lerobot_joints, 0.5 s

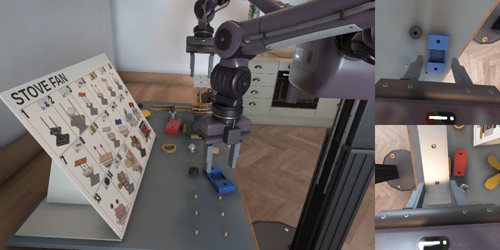R joints 127 32 -115 109 -58 32 -97, 457 -44 207, 0 28 -96, 100 -1 0, 49. L joints 120 62 -131 118 -72 6 -107, 413 293 62, 0 0 -100, -93 -36 0, 56. Torso joints 776. Base. Camera 499 789 381, 0 -91 -40, -100 -2 5
{"right_j1.pos": 127.4, "right_j2.pos": 31.7, "right_j3.pos": -114.6, "right_j4.pos": 108.5, "right_j5.pos": -58.5, "right_j6.pos": 31.5, "right_j7.pos": -96.9, "right_grip.pos": 44, "left_j1.pos": 120.1, "left_j2.pos": 61.9, "left_j3.pos": -130.5, "left_j4.pos": 117.6, "left_j5.pos": -71.6, "left_j6.pos": 5.7, "left_j7.pos": -106.9, "left_grip.pos": 51, "t1.pos": 775.9, "forward.pos": 0.0, "left.pos": 0.0, "turn_left.pos": 0.0}

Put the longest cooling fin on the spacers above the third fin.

{"right_j1.pos": 126.1, "right_j2.pos": 31.7, "right_j3.pos": -115.1, "right_j4.pos": 108.7, "right_j5.pos": -57.7, "right_j6.pos": 30.0, "right_j7.pos": -97.1, "right_grip.pos": 35, "left_j1.pos": 120.0, "left_j2.pos": 61.8, "left_j3.pos": -130.5, "left_j4.pos": 117.5, "left_j5.pos": -71.6, "left_j6.pos": 5.7, "left_j7.pos": -106.9, "left_grip.pos": 51, "t1.pos": 775.9, "forward.pos": -0.2, "left.pos": 0.1, "turn_left.pos": 0.0}
